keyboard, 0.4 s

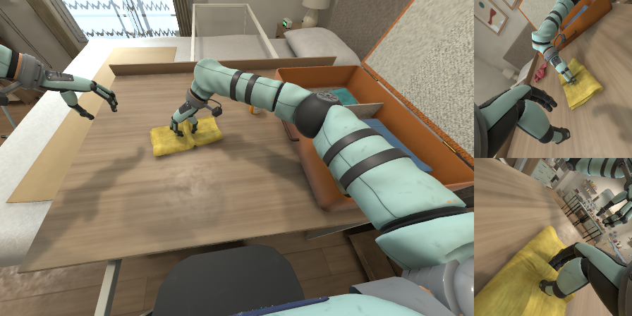R -157 412 374, -1 100 3, -95 -1 -30, 28, tips 13 22 103, 17 61 105, 3 64 104. L -353 295 335, 3 100 2, -80 4 -60, 44, tips 12 -11 105, 18 -67 106, 4 -68 105. Base. Head -9 46. Camera 429, 3 84 55, 100 -3 0

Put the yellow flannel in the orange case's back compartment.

R> z21 thumb 0 -8 1 index 0 5 0 middle 0 3 1
